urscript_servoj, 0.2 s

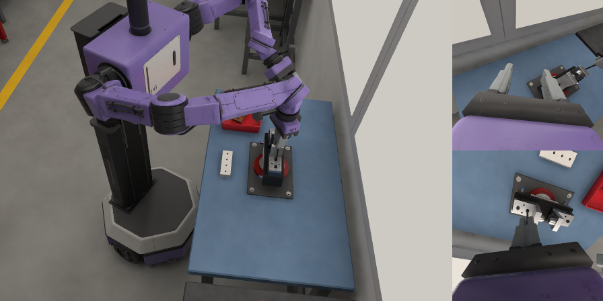R joints 110 10 74 66 -34 -105 35, 571 -19 1068, 1 1 -100, -77 64 0, 4. L joints 109 74 74 135 30 65 47, 531 204 1085, 80 -18 -58, -21 -98 0, 60. Torso joints 773. Base. Camera 761 -841 1980, -26 59 -76, 87 48 7
servoj([1.9224, 0.1775, 1.2867, 1.1535, -0.5932, -1.8293, 0.6150]) # right
rq_move(243) # right
servoj([1.8943, 1.2889, 1.2927, 2.3551, 0.5206, 1.1295, 0.8210]) # left
rq_move(93) # left
set_torso([0.773])
set_base([0.000, 0.000, 0.0000])

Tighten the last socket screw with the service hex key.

servoj([2.0037, 0.1296, 1.1333, 1.1379, -0.4861, -1.7374, 1.2126]) # right
rq_move(254) # right
servoj([1.8939, 1.2875, 1.2928, 2.3514, 0.5233, 1.1274, 0.8196]) # left
